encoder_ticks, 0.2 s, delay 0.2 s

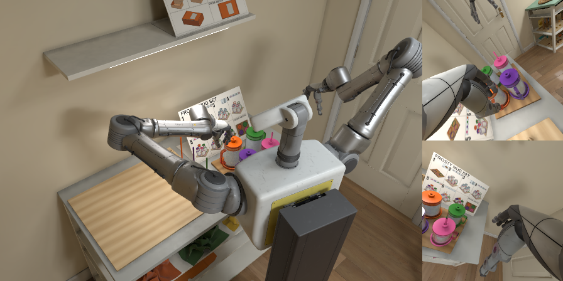R joints -3 145 -31 131 45 -2 89, 489 -465 387, 0 0 -100, 100 0 0, 104, tips 9 -10 133, 25 112 135, 7 113 135, -11 113 131. L joints 87 49 -91 123 67 -35 29, 541 -35 270, 2 -4 -100, -27 96 -5, 23, tips 15 -31 134, 26 -71 135, 7 -71 135, -11 -43 71. Torso joints 812. Base. Camera -547 536 1320, 69 -33 -64, -42 -91 1
2014,3701,1691,3542,2555,2020,3065,104,9,-10,133,25,112,135,7,113,135,-11,113,131,3040,2604,1012,3445,2810,1649,2373,23,15,-31,134,26,-71,135,7,-71,135,-11,-43,71,812,0,0,2048

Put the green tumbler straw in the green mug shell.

2012,3701,1691,3540,2555,2021,3065,104,9,-10,133,25,112,135,7,113,135,-11,113,131,3027,2712,992,3486,2879,1681,2263,23,16,-31,134,26,-71,135,7,-71,135,-11,-43,72,812,0,0,2048
